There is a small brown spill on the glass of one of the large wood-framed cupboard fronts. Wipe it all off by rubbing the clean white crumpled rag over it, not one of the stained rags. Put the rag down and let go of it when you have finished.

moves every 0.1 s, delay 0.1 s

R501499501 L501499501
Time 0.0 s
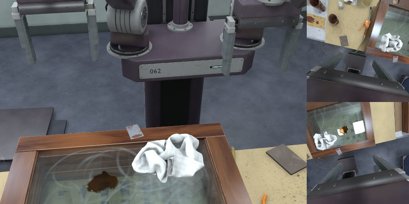C537 R457582397500600500401500489110e470547449 L553591400500600500401500489110e564550456

R505501500500496500500
R512504497499490500500
R519507494499485501500 L501500502
R524509493498483501500
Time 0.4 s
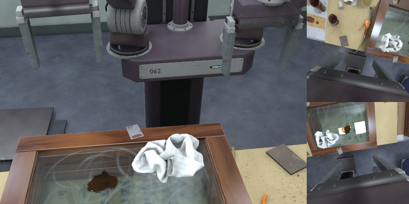C537 R460583396500600500402500479110e471547450 L553591400500600500401500489110e564551456

R526510492498481501500
R527510491498481501500
R526511490498481501500
R526511490498480500500
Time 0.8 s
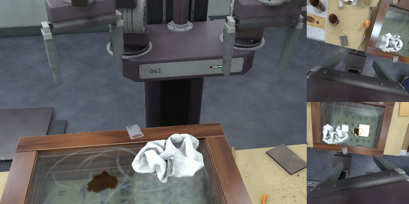C537 R470588392498600497411497454110e477544452 L553591401500600500401500489110e564551456

R526510491498480500500
R526510491498481500500
R526511491498481501500
R527511491498481501500
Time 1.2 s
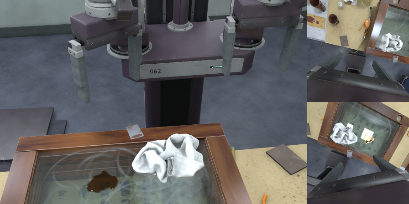C537 R481593387499600495428496430110e481544452 L553591401500600500401500489110e564551456

R527511491498481500500
R526511490498481500500
R525512491499480500500
R525512491498481500500
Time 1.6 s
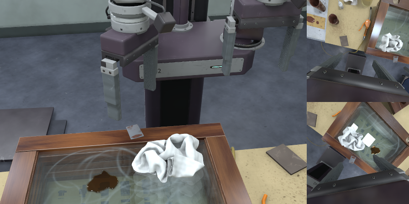C537 R492598383499600493451493413110e486546450 L553591401500600500401500489110e564551456

R525512491498481501500
R525513491498481501500
R523513492498481500500
R521513492498481500500
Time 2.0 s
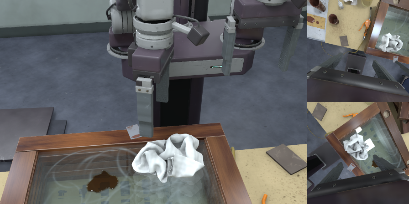C537 R503604378500600491477491403110e491550446 L553591400500600500401500489110e564550456

R517511494498482500500
R513509496499485500500
R508506498499491500500
hold
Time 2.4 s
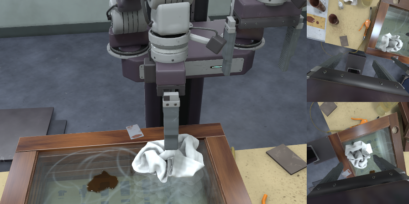C537 R509609376502599490501490401110e493552444 L553591400500600500401500489110e564550456

hold
R500498502500500500500
hold
R500502501
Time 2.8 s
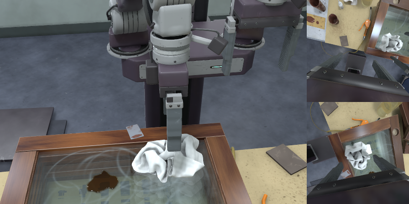C537 R509609375502599489502489401110e494552444 L553591401500600500401500489110e564550456

R500511501503500501500
R499520500506500501500
R499528499508500502500
R499530499507500502500
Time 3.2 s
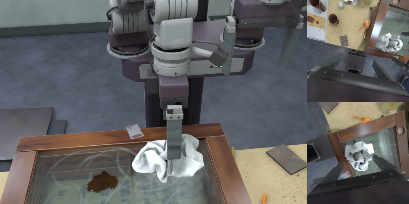C537 R509615375501600495503495400110e494556441 L553591401500600500401500489110e564551456

R500525499
R500516500501500500500
R499507501
hold
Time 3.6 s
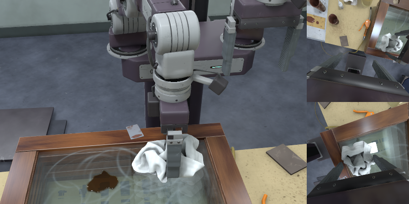C537 R509624374500600500503500400110e495563436 L553591400500600500401500489110e564550456

R500499501
hold
hold
hold
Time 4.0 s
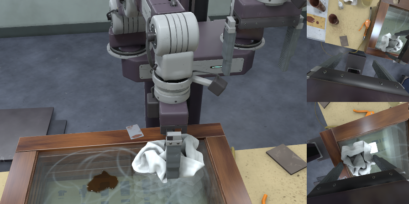C537 R509624374500600500503500400110e495563436 L553591400500600500401500489110e564550456

hold
R500498502
hold
R500499502
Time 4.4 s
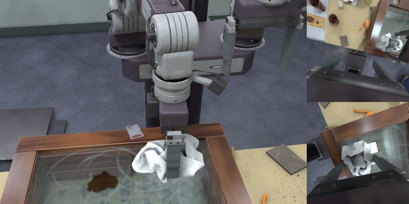C537 R509624375500600500503500400110e495563437 L553591400500600500401500489110e564550456

hold
hold
hold
R500500502500500500460
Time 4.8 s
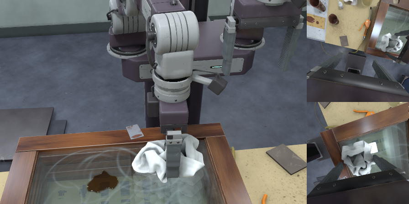C537 R509624375500600500503500400110e495563437 L553591400500600500401500489110e564550456

R500501502500500500460
R500501501500500500460
hold
R500501501
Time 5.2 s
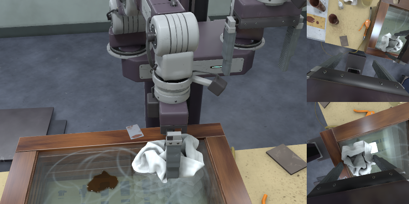C537 R509625375500600500503500400110e495563437 L553591400500600500401500489110e564550456

hold
hold
R500499502500500500490
R500500502500500500490
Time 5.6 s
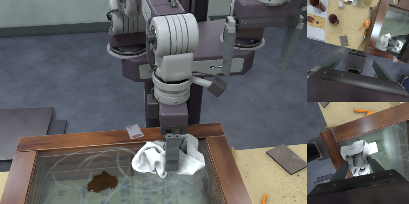C537 R509625375500600500503500400070e495563437 L553591400500600500401500489110e564550456

R500500501499500500490
R500499501499500500460
R500499501500500500490
R500499501500500500490
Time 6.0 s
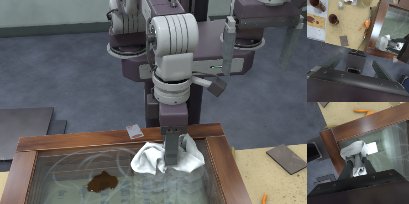C537 R509625375500600500503500400039e495562437 L553591400500600500401500489110e564550456

R500499501500500500490
R500499501500500500490
R500499501500500500490
R500500502500500500490
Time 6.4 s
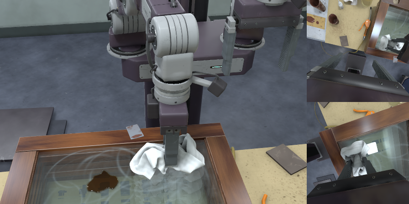C537 R509625375500600500503500400040e495562437 L553591400500600500401500489110e564550456

R500500502500500500490
R500499501500500500490
R500499501500500500490
R500499501500500500490
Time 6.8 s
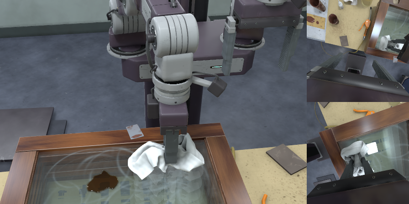C537 R509625375500600500503500400030e495562437 L553591400500600500401500489110e564550456

R500499502500500500490
R500499502500500500490
R500499501500500500491
R500499501500500500495
